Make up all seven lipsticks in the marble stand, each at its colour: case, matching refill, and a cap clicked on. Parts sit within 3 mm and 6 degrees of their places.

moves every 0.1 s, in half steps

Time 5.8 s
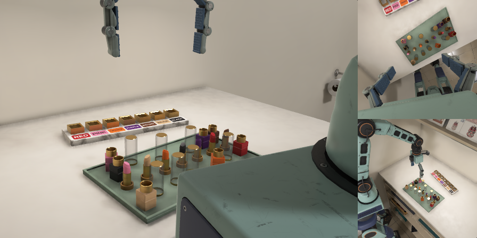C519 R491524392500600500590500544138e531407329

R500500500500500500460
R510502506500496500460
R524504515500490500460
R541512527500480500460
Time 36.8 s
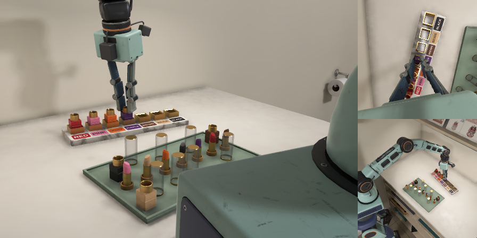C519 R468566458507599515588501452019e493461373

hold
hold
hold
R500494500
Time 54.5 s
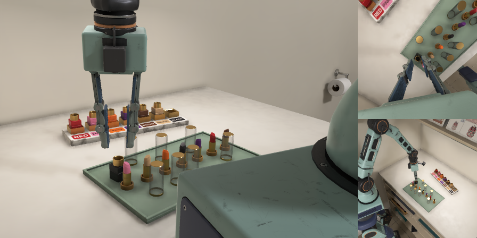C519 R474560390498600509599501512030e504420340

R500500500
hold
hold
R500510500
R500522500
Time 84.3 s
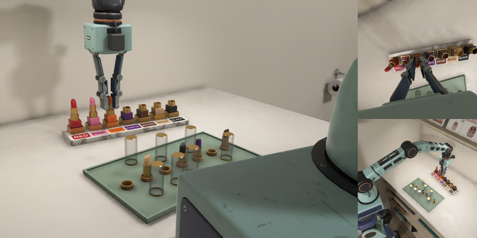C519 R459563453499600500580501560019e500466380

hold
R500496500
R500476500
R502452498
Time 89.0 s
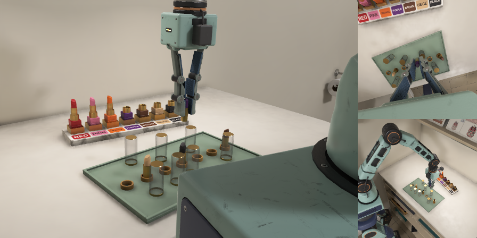C519 R502554423500600500580500560014e522424359

R434490572
R432496572
R434500572
R434504572
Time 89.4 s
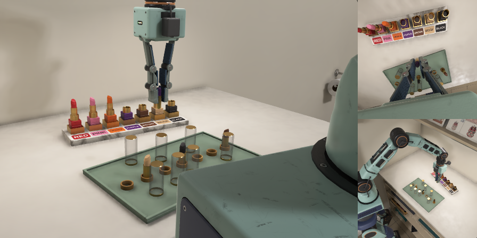C519 R488553439500600499580501560014e514435368

R432506572
R434510572
R436512570
R446514560
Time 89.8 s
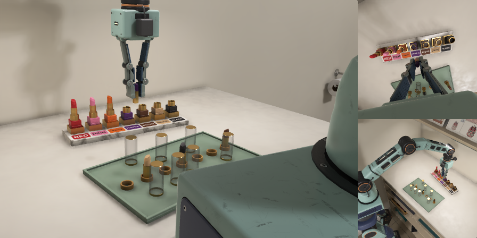C519 R473555453500600499580501560014e507452378

R455514547
R473512529
R488510514
R496504506
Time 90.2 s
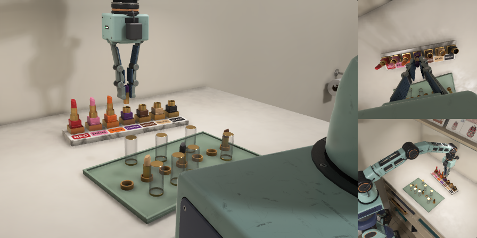C519 R469558459500600499580501560014e505465382

hold
hold
R500500500
hold
hold
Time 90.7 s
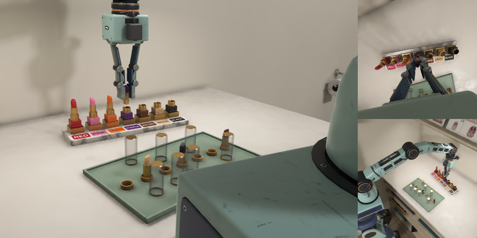C519 R468558459499600500580501560014e505465382

hold
R500504500
R500508500
R502512500
R500516500
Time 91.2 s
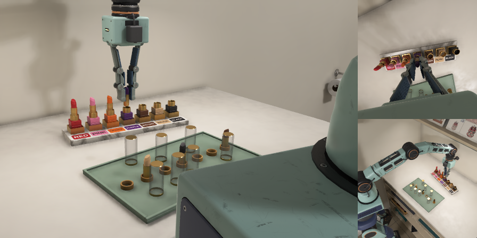C519 R469559459499600500580501560014e505465382

R500518500
R500516500
R500512498
R500508500
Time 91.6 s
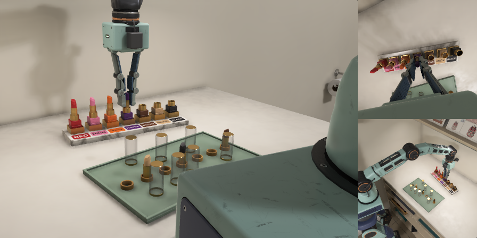C519 R469563459499600500580501560014e504467383

hold
hold
hold
R500500500500500500507
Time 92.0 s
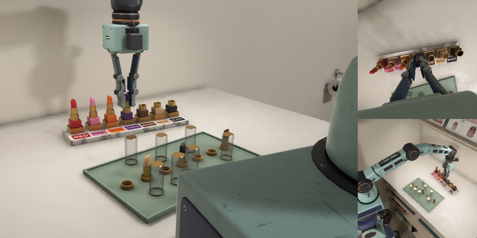C519 R469563459499600500580501560014e504467383

hold
hold
hold
R500488500
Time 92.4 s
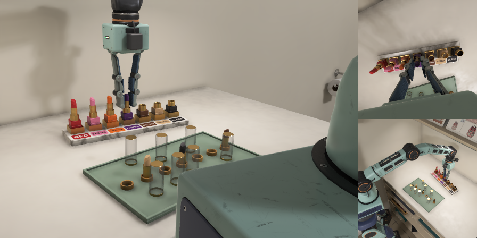C519 R469563459499600500580501560021e504467383

R500464500
R506440496
R520422489502500500500
R543432479
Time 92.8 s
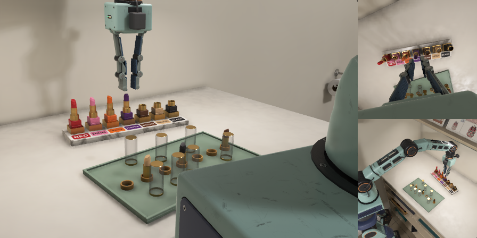C519 R471549457499600501580500560021e506458380

R571464462502500502500
R589492453502500502500
R593504451502500502500
R591510449502500502500
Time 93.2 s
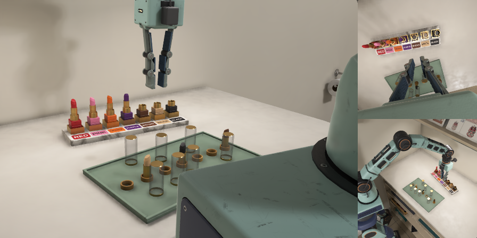C519 R490548448497600503580500560021e515439372

R591516449
R591518449502500502500
R589522451
R591524451502500500500
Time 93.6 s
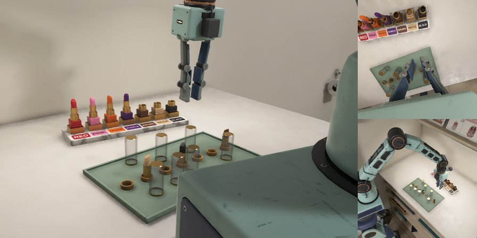C519 R510552437495600506580500560021e526428366

R589528453502500500500
R581530458502500502500
R563528466
R541522479
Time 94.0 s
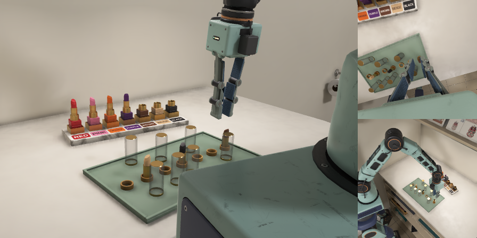C519 R526558429494600507580500560021e535425363

R522516487
R510510496
hold
hold
